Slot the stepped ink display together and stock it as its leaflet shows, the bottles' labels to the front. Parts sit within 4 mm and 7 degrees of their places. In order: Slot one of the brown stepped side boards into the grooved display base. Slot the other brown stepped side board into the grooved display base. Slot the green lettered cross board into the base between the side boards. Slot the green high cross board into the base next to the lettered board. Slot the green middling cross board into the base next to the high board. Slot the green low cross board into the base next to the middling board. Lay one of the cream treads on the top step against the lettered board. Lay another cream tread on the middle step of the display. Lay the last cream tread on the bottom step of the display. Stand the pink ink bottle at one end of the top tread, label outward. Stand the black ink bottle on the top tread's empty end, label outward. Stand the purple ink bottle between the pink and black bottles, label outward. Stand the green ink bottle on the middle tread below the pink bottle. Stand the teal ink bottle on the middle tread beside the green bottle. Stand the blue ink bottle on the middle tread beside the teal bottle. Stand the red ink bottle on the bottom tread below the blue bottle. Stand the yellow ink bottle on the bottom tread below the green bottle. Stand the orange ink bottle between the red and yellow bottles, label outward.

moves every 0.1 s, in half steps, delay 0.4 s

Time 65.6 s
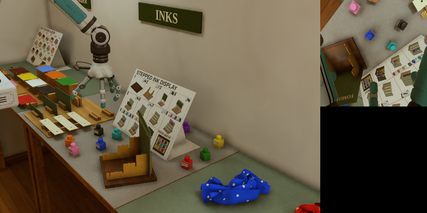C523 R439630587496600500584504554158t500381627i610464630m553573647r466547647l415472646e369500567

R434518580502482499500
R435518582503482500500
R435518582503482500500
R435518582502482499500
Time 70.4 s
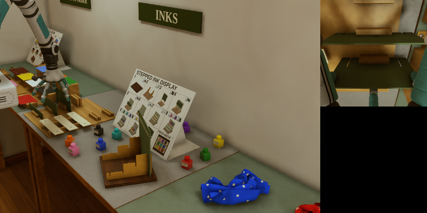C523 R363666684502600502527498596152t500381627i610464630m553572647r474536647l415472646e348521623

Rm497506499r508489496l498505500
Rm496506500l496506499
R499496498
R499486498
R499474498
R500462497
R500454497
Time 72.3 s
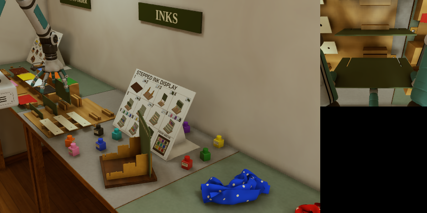C523 R364652682502600502527498596151t500381627i610464630m553573648r475535648l415472647e347513615

R550492425499506498500
R557492415499506498500
R561492407500506500500
R562492405500508500500
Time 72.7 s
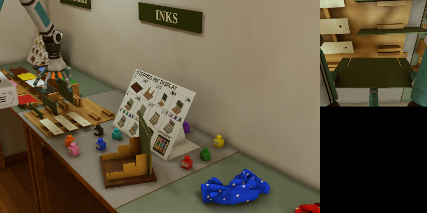C523 R371649673502600502530498595151t500381627i610464630m553573648r475535648l415472647e350508608

R562492405499508498500
R563490407499508498500
R565490406499508498500
R564492404499508498500
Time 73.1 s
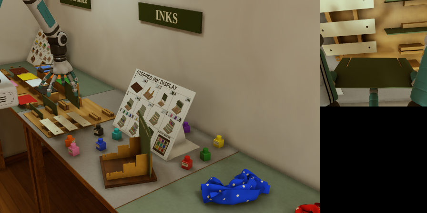C523 R384648654502600502535498594151t500381627i610464630m553573648r475535648l415472647e354504598

R564492404499508498500
R564492404500508500500
R565492406500508500500
R565492406497508500500
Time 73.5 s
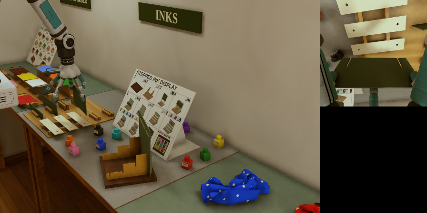C523 R398646634502600501540498592151t500381627i610464630m553573648r475535648l415472647e358501588

R565490406497508500500
R565490406499508498500
R564492404499508498500
R564492404499506498500
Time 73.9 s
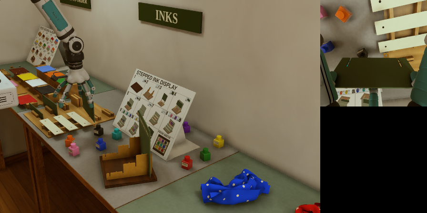C523 R412645613502600502546497589151t500381627i610464630m553573648r475535648l415472647e362499579

R565492406499506498500
R566492407499508498500
R565492406497508500500
R565492406497508500500
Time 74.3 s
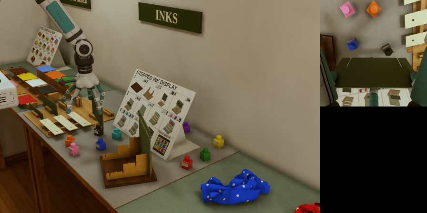C523 R426643593502600501551498586151t500381627i610464630m553573648r475535648l415472647e367500571

R563492407499508498500
R563492407499508498500
R563492407499508498500
R559492411499506498500
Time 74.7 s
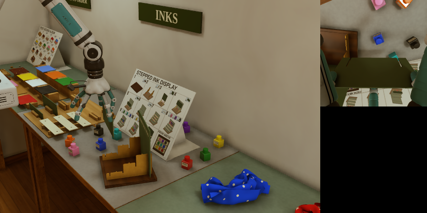C523 R439642575502600501555498584151t500381627i610464630m553573648r475535648l415472647e373502564

R554492420499506498500
R539494440
R525494461499504498500
R510496481
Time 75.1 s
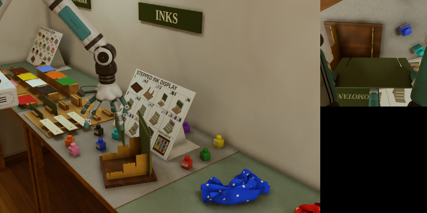C523 R455640553502600501560498580151t500381627i610464630m553573648r475535648l415472647e381506556

hold
hold
hold
hold
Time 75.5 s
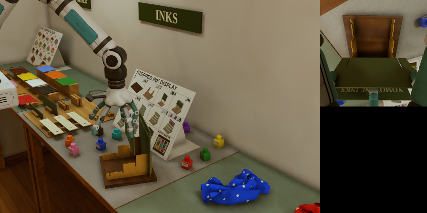C523 R465639539502600501563498578151t500381627i610464630m553573648r475535648l415472647e386511551

hold
R497498503
R495498504
hold
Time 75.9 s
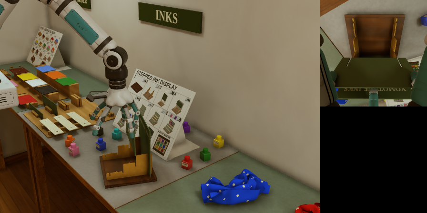C523 R465639538503600500563498578151t500381627i610464630m553573648r475535648l415472647e387511550

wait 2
R497512500
R499526498
R500536500
R500538500
